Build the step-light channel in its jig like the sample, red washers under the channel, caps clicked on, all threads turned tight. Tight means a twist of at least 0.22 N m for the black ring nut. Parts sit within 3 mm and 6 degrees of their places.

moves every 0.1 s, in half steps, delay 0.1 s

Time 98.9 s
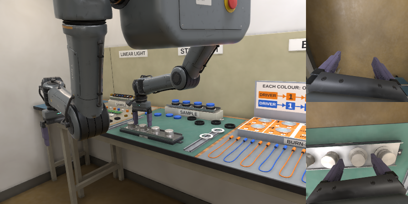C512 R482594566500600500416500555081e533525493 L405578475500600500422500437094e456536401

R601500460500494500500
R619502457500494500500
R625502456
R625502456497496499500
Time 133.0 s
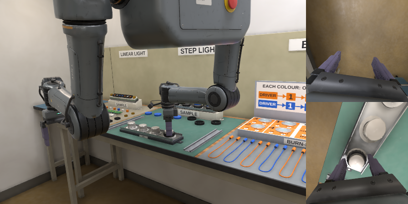C512 R515599538500600500495500600064e561540462 L405578475500600500422500437094e456536401

R500500500500384500500
R499500498500384500500
R500498500500386500500
R500500500500384500500
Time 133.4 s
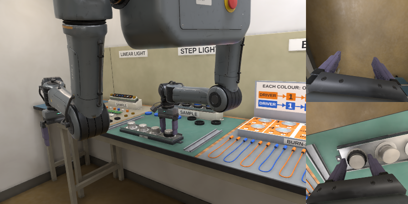C512 R515599538500600500419500559064e562540460 L405578475500600500422500437094e456536401

R500500500500384500500
R500500500500384500500
R500500500500384500500
R500500500500384500500
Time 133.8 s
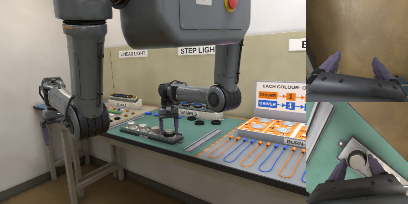C512 R516598538500600501403500475064e561540459 L405578475500600500422500437094e456536401

R500500500500384500500
R500500500499384498500
R500500500499384498500e482498523
R500500500500388500500
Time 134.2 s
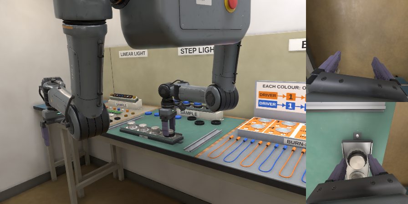C512 R516599538500600501459501409064e559540461 L405578475500600500422500437094e456536401

R498498501500402500500
R499500498500424500487
R500500500498454501500
hold
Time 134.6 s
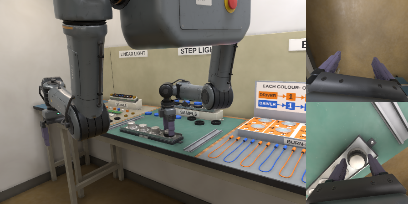C512 R515598538500600501532501405064e556539466 L405578475500600500422500437094e456536401

R498500501500526500500
R500500500500562500500
R499500498500590500500
R500500500500608500500
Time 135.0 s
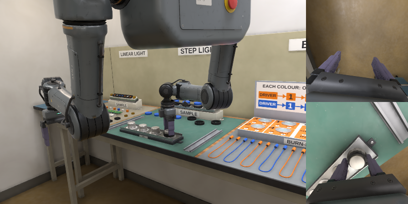C512 R516598538500600500517500401056e556540465 L405578475500600500422500437094e456536401

R500500500500616500500
R500500500500616500500
R500500500500616500500
R500500500500616500500
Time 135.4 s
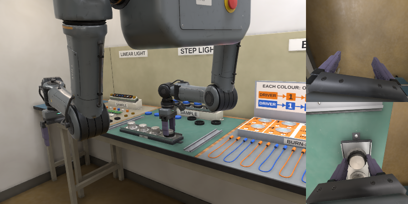C512 R516598538500600500437500422056e559540461 L405578475500600500422500437094e456536401

R501500502500616500500
R501500502500616500500
R501500502500616500500
R501500502501616502500
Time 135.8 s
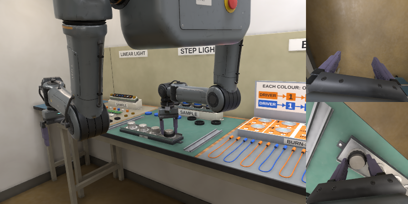C512 R515599537500600500400500500056e561540460 L405578474500600500422500437094e456536401

R501500502500616500500
R501500502500616500500
R501500502502616499500
R501500502502616499500
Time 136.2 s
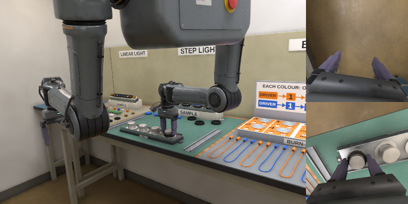C512 R515599538500600500438500578056e561540460 L405578475500600500422500437094e456536401

R503500501500616500500
R501500502501616502500
R503500501500616500500
R503500501500616500500
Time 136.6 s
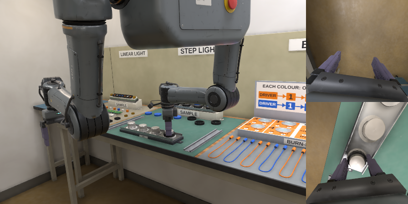C512 R515599538500600500522500598056e560540463 L405578475500600500422500437094e456536401

R502500499500616500500e491496515
R502500499500614500500
R502500499500598500500
R502500499499576498510
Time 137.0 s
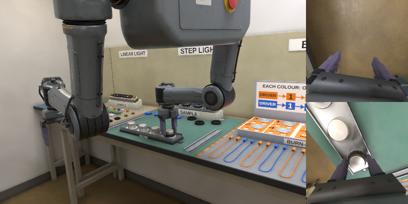C512 R515599538499600501589500545056e558539467 L405578475500600500422500437094e456536401

R500500500499546498508
R499500498500520500500
R499500498500506500500
hold
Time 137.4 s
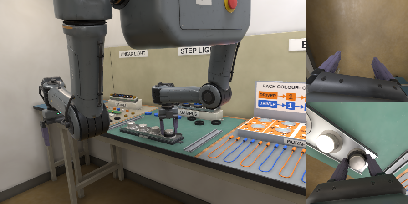C512 R515599538500600501600500507059e556539470 L405578475500600500422500437094e456536401

R501500502
hold
hold
hold
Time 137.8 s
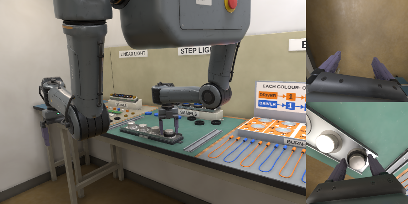C512 R515599538500600501600500507064e556539470 L405578475500600500422500437094e456536401

R500500500500470500500
R500500500500436500500
R502500499500408500500
R502500499500392500500
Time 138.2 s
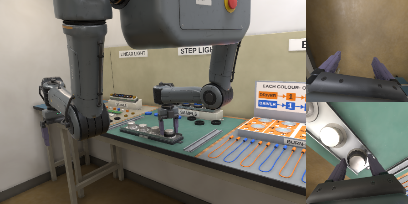C512 R515599538500600500592500539064e557539469 L405578475500600500422500437094e456536401

R500500500500386500500
R500500500500384500500
R500500500500384500500
R500500500500384500500
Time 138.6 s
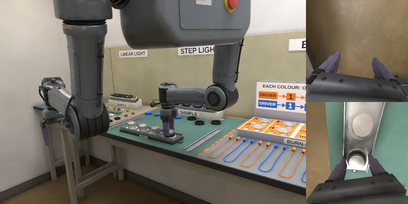C512 R516599538500600500529500596064e560540464 L405578475500600500422500437094e456536401

R500500500498384501500
R499500498498384501500
R499500498501384502500
R500500500501384502500
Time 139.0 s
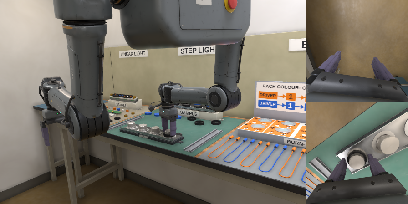C512 R516599538500600500443500582064e561540461 L405578475500600500422500437094e456536401

R500500500500384500500
R498500501500384500500
R500500500500384500500
R500500500500384500500
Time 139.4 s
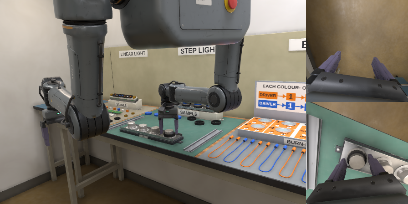C512 R515599538500600500400500507064e561540459 L405578475500600500422500437094e456536401

R500500500500386500500
R500500500500384500500
R500500500500384500500
R500500500500386500500e485498520
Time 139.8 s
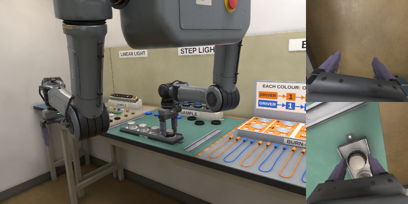C512 R516599538500600500432500427064e560540460 L405578475500600500422500437094e456536401

R498500501500384500500
R499498503500386500500
R500500500500402500500
R502500499500424500486
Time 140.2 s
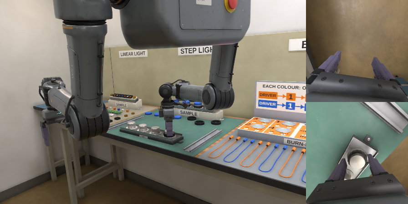C512 R515599538500600501511501401064e557540464 L405578475500600500422500437094e456536401

R502500499499454498500
hold
R498500501500526500500
R500500500500562500500
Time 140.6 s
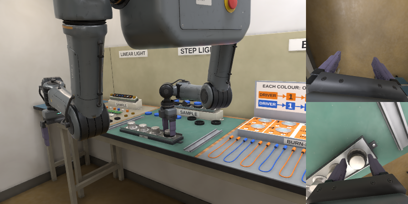C512 R516599538500600500536500407064e556539467 L405578475500600500422500437094e456536401

R499500498500590500500
R499500498501608502500
R500500500501614502500
R498500501500616500500
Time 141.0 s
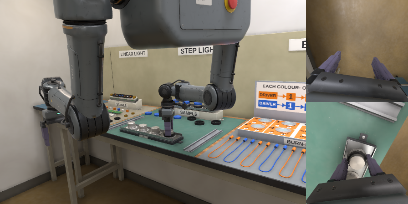C512 R516599538500600500466500406056e558540463 L405578475500600500422500437094e456536401

R498500501500616500500
R498500501500616500500
R500500500500616500500
R501500502500616500500
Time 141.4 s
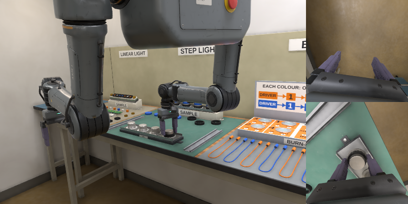C512 R515599538500600500405500468056e560540460 L405578475500600500422500437094e456536401

R501500502500616500500
R501500502500616500500
R501500502500616500500
R503500501500616500500
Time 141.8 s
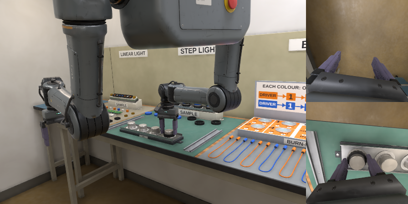C512 R515599538500600500415500553056e561540460 L405578474500600500422500437094e456536401

R503500501500616500500
R503500501500618500500
R503500501500616500500
R503500501499616498500
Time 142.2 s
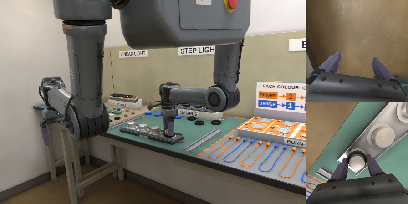C512 R515599538499600500489500599056e561540461 L405578475500600500422500437094e456536401

R503500501499616498500
R503500501500616500500
R502500499500616500500e491498515
R502500499500612500500
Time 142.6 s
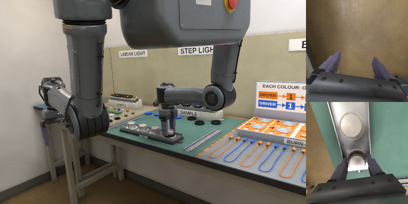C512 R515599538499600500570500571056e559540465 L405578475500600500422500437094e456536401

R502500499500598500500
R502500499499578498510
R501500497497548499508
R501500497500514500500
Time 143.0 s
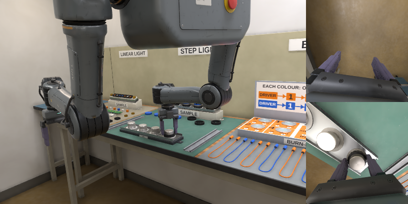C512 R515599538500600500599500511056e556539469 L405578475500600500422500437094e456536401

R499500498500474500500
R500500500500440500500
R501500502500412500500
R500500500500394500500
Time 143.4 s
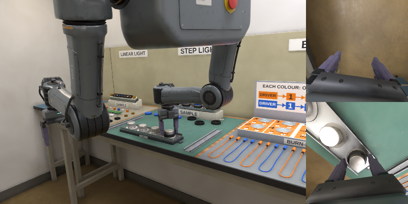C512 R516599538500600500592500538064e557539468 L405578475500600500422500437094e456536401

R500500500500388500500
R500500500500386500500
R500500500500386500500
R500500500501386502500
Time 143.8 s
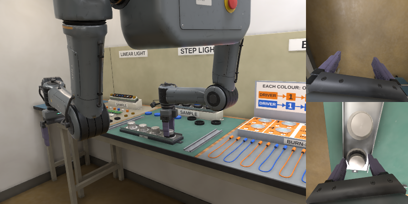C512 R516599538501600500531500595064e560540464 L405578475500600500422500437094e456536401

R500500500501386502500
R499500498500386500500
R500500500500386500500
R501500502500386500500
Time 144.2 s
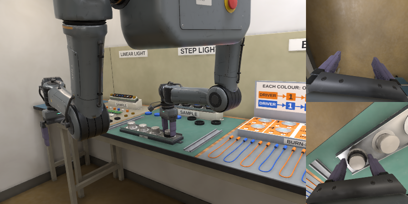C512 R516599538500600500447500584064e562540461 L405578475500600500422500437094e456536401

R500500500500386500500
R500500500500386500500
R500500500500386500500
R498498501500388500500
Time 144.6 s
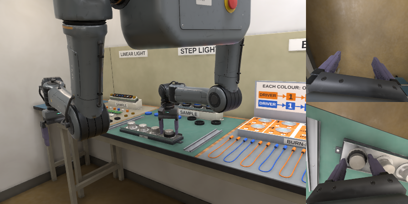C512 R516599538500600500401500513064e561540459 L405578475500600500422500437094e456536401

R498500501500388500500
R500500500500386500500
R500500500500386500500
R500500500500386500500
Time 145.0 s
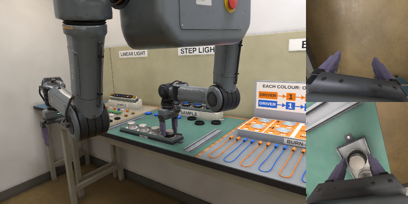C512 R516599538500600501427500432064e560540460 L405578475500600500422500437094e456536401

R500500500500386500500e484496522
R500500500499386498500
R500498500499386498500
R500500500500390500500
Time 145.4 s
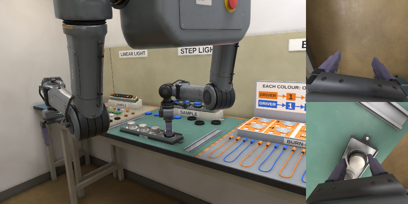C512 R516599538500600501506501400064e558540464 L405578475500600500422500437094e456536401

R500500500500406500500
R500500500500424500485e493498510
R500500500500454500500
R499502498499480498500
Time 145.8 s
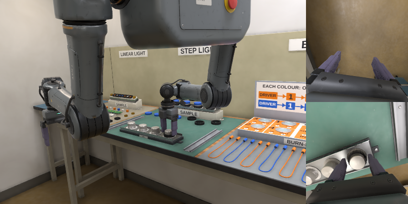C512 R515599538500600501566501424064e556539468 L405578475500600500422500437094e456536401

R500500500
hold
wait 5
R501498502
hold
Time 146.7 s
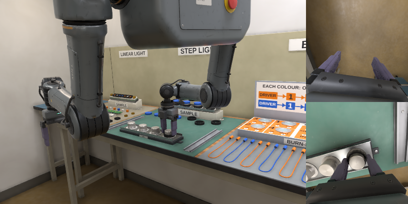C512 R515599538500600500569500428056e556539469 L405578475500600500422500437094e456536401

R501498502500500500500
hold
hold
R501498502500530500500
R501498502500562500500
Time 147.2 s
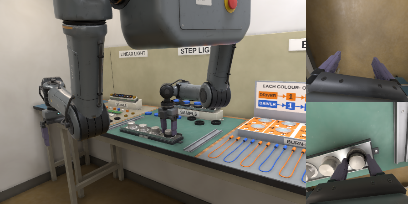C512 R515599538500600500569500428056e555539469 L405578475500600500422500437094e456536401

R501498502500586500500
R501498502500600500500
R501498502500608500500
R501498502500610500500
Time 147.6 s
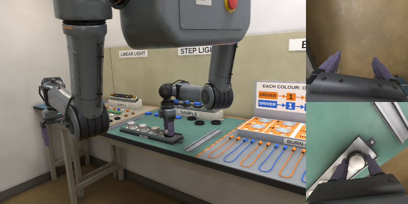C512 R515599538500600500515500401056e557540465 L405578474500600500422500437094e456536401

R501498502500610500500
R501500502500608500500
R501500502502608499500
R503498501502610499500
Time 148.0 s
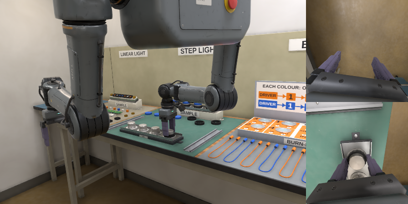C512 R515599538500600500436500423056e559540461 L405578474500600500422500437094e456536401

R503498501500610500500
R501498502500610500500
R501498502500608500500
R501498502500610500500
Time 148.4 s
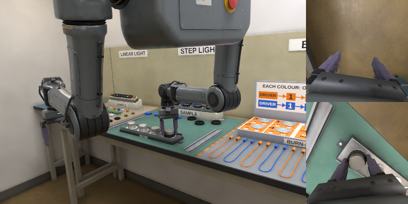C512 R516599538500600500400500497056e561540460 L405578475500600500422500437094e456536401

R501498502500610500500
R500498500500610500500
R500498500500608500500
R501500502500608500500
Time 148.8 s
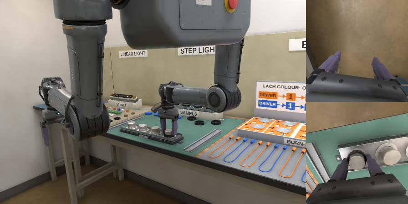C512 R516599538500600500431500572056e561540460 L405578475500600500422500437094e456536401

R501500502500610500500
R501498502502610499500
R501498502502610499500
R501498502500610500500
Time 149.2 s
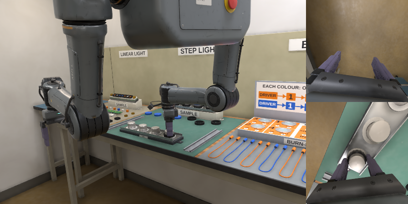C512 R516599538500600500508500600056e560540463 L405578474500600500422500437094e456536401

R501498502500608500500
R501498502500606500500
R501498502500592500500
R501500502499576498500
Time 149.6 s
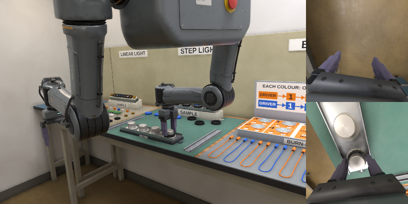C512 R516599538499600500579501561056e557539467 L405578474500600500422500437094e456536401

R501500502499564498500e495498509
R501498502500554500500
R501498502500542500500
R501500502500532500500
